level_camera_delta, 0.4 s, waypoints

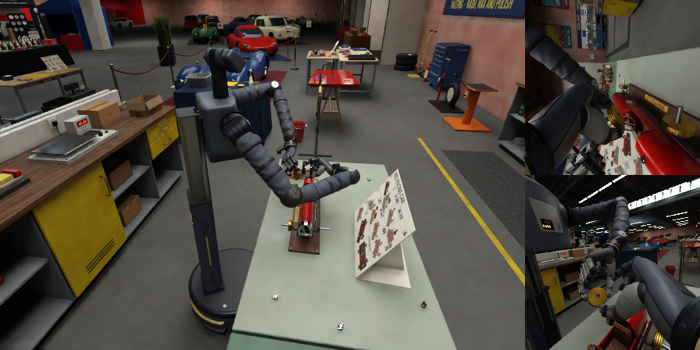R 198 685 1241, -82 52 23, -7 -51 86, 35, tips 15 13 124, 14 81 126, 6 43 74, -10 40 66, -22 39 59. L 143 714 1258, 47 68 -57, 67 16 73, 25, tips 15 -19 124, 15 -74 125, 6 -45 63, -10 -43 56, -22 -42 51. Base. Camera 892, -1 49 87, 100 3 0

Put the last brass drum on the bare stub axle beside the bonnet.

R500500500t500500500i500500500m500500500r500500499l501500499 L500500500500500500485t501484497i502516496m500500500r500500500l501501501 B501500493
